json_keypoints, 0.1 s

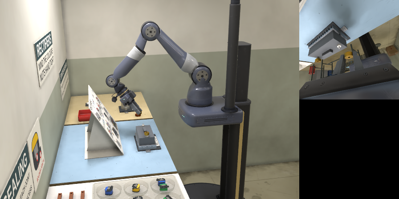R 411 8 143, -59 22 -78, -35 -94 0, 24. Base. Camera 605 1718 771, -14 -94 -31, -99 16 -2
{"arm": {"points": [481.8, -19.4, 236.2, 418.7, 28.2, 143.3, 403.2, -13.1, 143.1]}, "base": [0.0, 0.0, 0.000]}

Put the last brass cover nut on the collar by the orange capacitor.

{"arm": {"points": [473.3, 22.2, 229.6, 401.7, 49.3, 136.6, 397.2, 29.8, 136.6]}, "base": [0.0, 0.1, 0.000]}
